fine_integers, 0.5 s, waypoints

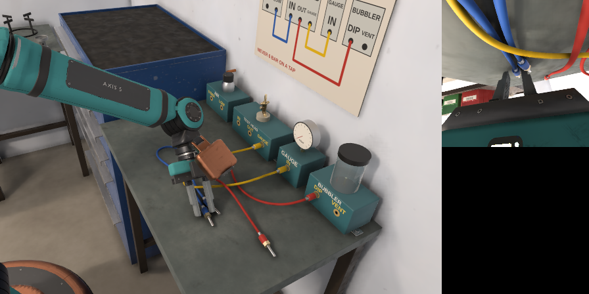R 556 -216 18, -17 -67 -73, 97 -25 0, 24. Camera 232 -662 606, 51 62 -59, 79 -61 4
55585,-21556,1808,20244,15672,-7995,2446

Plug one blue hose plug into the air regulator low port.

55526,-21582,1695,20257,15686,-7989,2446
